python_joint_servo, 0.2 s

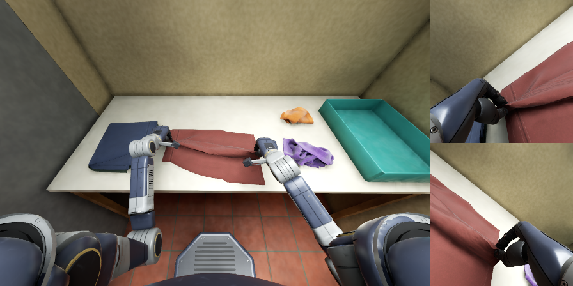R joints 85 28 -104 116 -1 -58 34, 493 -196 68, 33 0 -94, 94 -1 33, 0, tips 17 38 125, 21 53 126, 8 51 126, -13 47 121, -28 48 109. L joints 4 14 4 97 7 -55 -9, 578 231 50, 32 0 -95, -95 1 -32, 1, tips 14 -37 125, 22 -52 126, 5 -54 127, -12 -47 122, -28 -49 109. Torso joints 565. Base. Head 0 52. Camera 108 0 620, 62 0 -79, 0 -100 0
right.servo_j([1.485, 0.480, -1.807, 2.023, -0.019, -1.005, 0.595])
right.gripper.move(0.000)
right.move_thumb(0.017, 0.038, 0.125)
right.move_index(0.021, 0.053, 0.126)
right.move_middle(0.008, 0.051, 0.126)
right.move_ring(-0.013, 0.047, 0.121)
right.move_little(-0.028, 0.048, 0.109)
left.servo_j([0.064, 0.237, 0.064, 1.686, 0.126, -0.962, -0.160])
left.gripper.move(0.001)
left.move_thumb(0.014, -0.037, 0.125)
left.move_index(0.022, -0.052, 0.126)
left.move_middle(0.005, -0.054, 0.127)
left.move_ring(-0.012, -0.047, 0.122)
left.move_little(-0.028, -0.049, 0.109)
torso.move(0.565)
base.move(0.000, 0.000, 0.000)
head.move(-0.001, 0.902)

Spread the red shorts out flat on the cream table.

right.servo_j([1.563, 0.485, -1.897, 2.031, -0.044, -0.977, 0.614])
right.move_thumb(0.021, 0.079, 0.102)
right.move_index(0.019, 0.028, 0.114)
right.move_middle(0.005, 0.039, 0.119)
right.move_ring(-0.012, 0.047, 0.122)
left.servo_j([0.064, 0.218, 0.065, 1.694, 0.130, -0.950, -0.163])
left.gripper.move(0.000)
left.move_thumb(0.020, -0.078, 0.102)
left.move_index(0.018, -0.027, 0.115)
left.move_middle(0.005, -0.040, 0.119)
